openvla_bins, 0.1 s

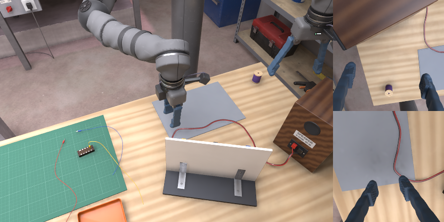R 17 17 820, 1 59 80, 36 75 -56, 42. L 384 -125 766, 2 64 77, -100 4 -1, 124. Camera 710, -2 -64 -77

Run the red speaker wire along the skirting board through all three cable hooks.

128 131 127 127 120 116 76 128 128 128 128 128 128 255
